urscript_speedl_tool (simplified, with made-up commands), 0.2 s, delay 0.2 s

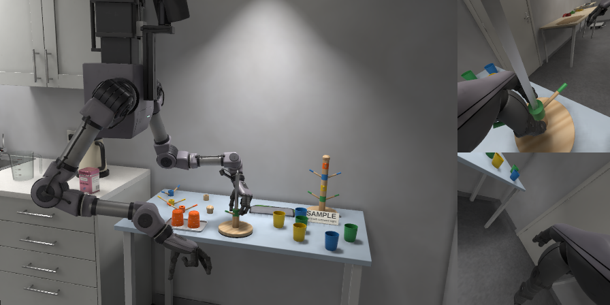R -104 653 1166, 16 97 -18, 98 -13 17, 96, tips 15 -12 123, 26 105 124, 5 106 125, -11 40 66, -27 37 59. L 55 668 1764, -26 93 -25, -68 1 73, 48, tips 15 -15 125, 23 -78 126, 5 -78 125, -11 -40 65, -27 -37 59. Base. Camera 1568, 1 22 98, 100 -3 0

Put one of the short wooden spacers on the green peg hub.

right: speedl(in_tool([0.000, 0.000, 0.000, 0.00, 0.00, 0.00]), a=5)
right: rq_move(0)
right: set_thumb([0.000, 0.000, 0.000])
right: set_index([0.000, 0.000, 0.000])
right: set_middle([0.000, 0.000, 0.000])
right: set_ring([0.000, 0.000, 0.000])
right: set_little([0.000, 0.000, 0.000])
left: speedl(in_tool([-0.076, -0.003, -0.127, -0.15, 0.12, -0.47]), a=5)
left: rq_move(127)
left: set_thumb([0.000, 0.000, 0.000])
left: set_index([0.000, 0.000, 0.000])
left: set_middle([0.000, 0.000, 0.000])
left: set_ring([0.000, 0.000, 0.000])
left: set_little([0.000, 0.000, 0.000])
set_base([0.000, 0.000, 0.00])
